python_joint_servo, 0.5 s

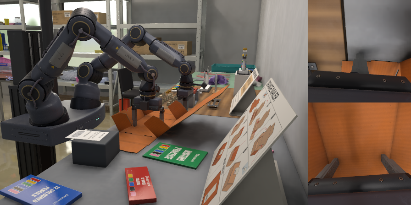R joints -15 48 9 92 -32 54 -43, 483 -42 835, 0 0 -100, 100 -5 0, 110. L joints -4 51 -5 69 -19 61 5, 595 213 835, 0 1 -100, -9 -100 -1, 0. Torso joints 456. Base. Camera 837 -1051 1195, -30 92 -24, 95 31 1
right.servo_j([-0.266, 0.830, 0.166, 1.603, -0.565, 0.936, -0.747])
right.gripper.move(0.110)
left.servo_j([-0.062, 0.897, -0.082, 1.207, -0.336, 1.068, 0.086])
left.gripper.move(0.000)
torso.move(0.456)
base.move(0.000, 0.000, 0.000)

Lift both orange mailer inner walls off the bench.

right.servo_j([-0.267, 0.864, 0.180, 1.565, -0.577, 0.951, -0.803])
left.servo_j([-0.047, 0.842, -0.106, 1.313, -0.330, 0.999, 0.140])
